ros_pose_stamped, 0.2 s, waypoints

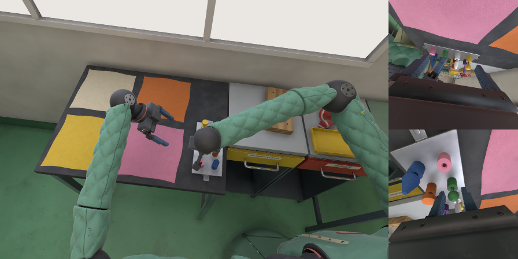R 558 384 915, 32 -11 -94, 31 95 0, 38. L 631 516 963, -22 -67 -70, 95 -31 0, 110. Base. Camera 196 549 1709, 49 -16 -86, -19 -98 7
right_pose: {position: {x: 0.5584, y: 0.3839, z: 0.9149}, orientation: {x: 0.153, y: 0.973, z: -0.029, w: 0.170}}
right_gripper: {position: 0.0384}
left_pose: {position: {x: 0.6314, y: 0.5163, z: 0.9631}, orientation: {x: 0.747, y: 0.542, z: -0.312, w: 0.225}}
left_gripper: {position: 0.1100}
base: {forward: 0.0000, left: 0.0000, turn_left: 0.000}

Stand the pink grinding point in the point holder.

right_pose: {position: {x: 0.5582, y: 0.3839, z: 0.9150}, orientation: {x: 0.153, y: 0.973, z: -0.029, w: 0.170}}
left_pose: {position: {x: 0.6315, y: 0.5163, z: 0.9630}, orientation: {x: 0.747, y: 0.542, z: -0.312, w: 0.225}}
